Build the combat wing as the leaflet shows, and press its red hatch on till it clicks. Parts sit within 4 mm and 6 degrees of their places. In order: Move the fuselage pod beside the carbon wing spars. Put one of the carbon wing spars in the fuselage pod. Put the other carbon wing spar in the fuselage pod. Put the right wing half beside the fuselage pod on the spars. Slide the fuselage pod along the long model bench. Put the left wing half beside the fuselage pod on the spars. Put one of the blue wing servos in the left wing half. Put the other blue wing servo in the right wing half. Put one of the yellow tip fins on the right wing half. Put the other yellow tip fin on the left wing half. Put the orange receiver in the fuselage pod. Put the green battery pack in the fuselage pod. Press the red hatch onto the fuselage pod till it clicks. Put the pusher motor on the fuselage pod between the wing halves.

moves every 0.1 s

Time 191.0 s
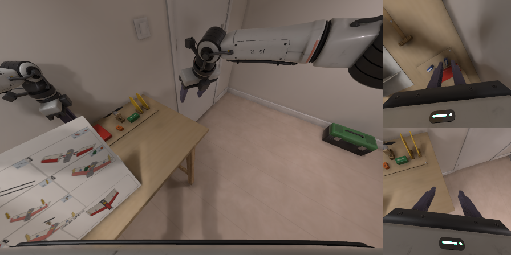C549 R498586369479588543589500545074e574516299 L373614343500600500447500585027e376534270 E500549

L504524499
L501522500
L500514500
L500505500
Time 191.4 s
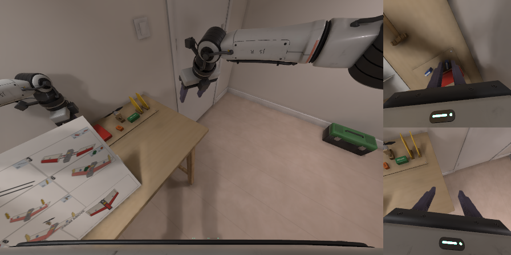C549 R498586369479588542589500545074e574516299 L373622343500600500446500584027e376537270 E500549

hold
L500499500500500500474
hold
hold
L500500500
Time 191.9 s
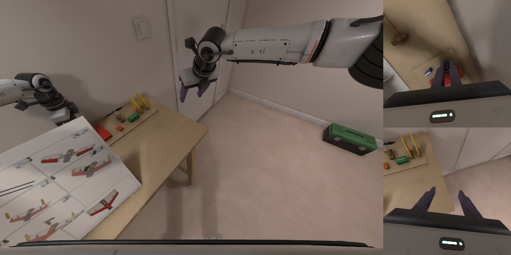C549 R498586369479588542589500545074e574516299 L373622343500600500446500584011e376537270 E500549

hold
hold
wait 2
R510494499498512501460 L500488500
R521489497497523502460 L500476500500498500500
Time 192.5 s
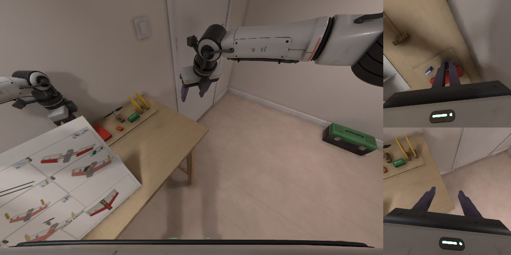C549 R501585369483589543594502534074e574515298 L374618343500600500446500584011e376536270 E500549

R525489496496527502460 L500468500500491500500
R525494496496528501500 L499467500500483500500
R524497496496528501473 L498469500500477500500
R523498495495528502500 L498472500500475500500
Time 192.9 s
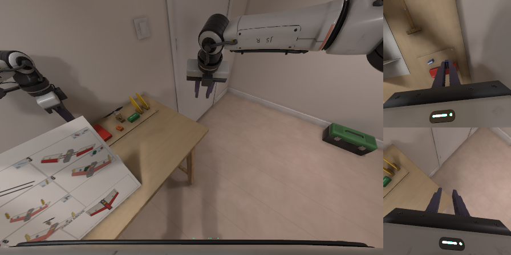C549 R511582367499591542600505492034e574510297 L373605343500600500425500566011e375532268 E500549

R524498495495528502500 L498472500500475500500
R524499494496528501500 L498472500499475500500
R524499494496528501500 L499473500499474500500
R524498494496528502500e496495499 L499474500500475500500
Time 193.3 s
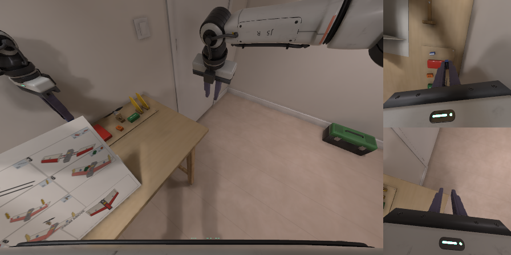C549 R522581365512594533587506451026e573509297 L372593343500600500406500533011e376528268 E500549

R524498494496528502500e498495498 L499479499500481500500
R523498494497528502500 L499485499500487500500
R522500494497528503500 L499493500500493500500
R522500494497528503500 L500497501500497500500
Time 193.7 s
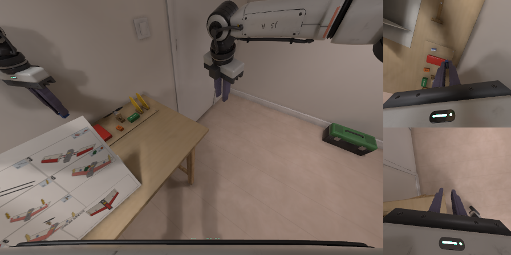C549 R532581362520596521558506419026e573508296 L372587343500600500401500516011e376525268 E500549

R522499494498528503500
R522498494499528503500
R522498494499528503500
R521499494499528503500
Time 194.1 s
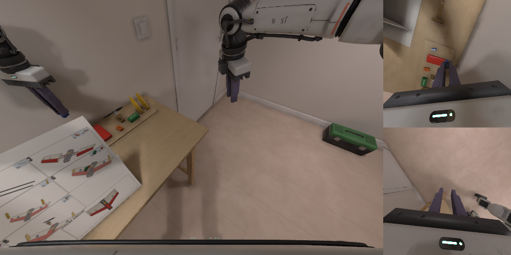C549 R542580359522597510519506402026e575508296 L372587343500600500401500516011e376525268 E500549

R521500494499528503500
R521499494500528504500
R521498494501527504500
R521498495501527503500e513497495
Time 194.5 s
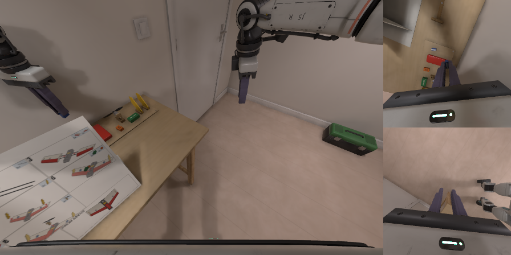C549 R551580357519598502476506403026e581509295 L372587343500600500401500516011e376525268 E500549

R520499495501528504500e513497495
R519498496502528504500
R520498496502528503500
R520498495502528503500
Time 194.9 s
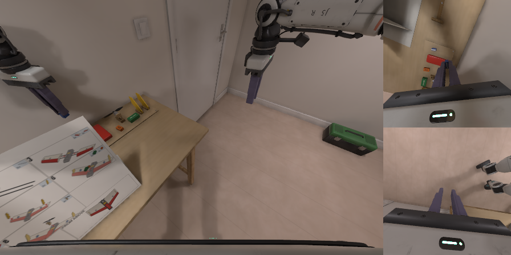C549 R560579355513599497438506422026e587508292 L372587343500600500401500516011e376525268 E500549

R520499495502528504500
R520499496503528504500
R520499496503528503500
R520498496502527503500
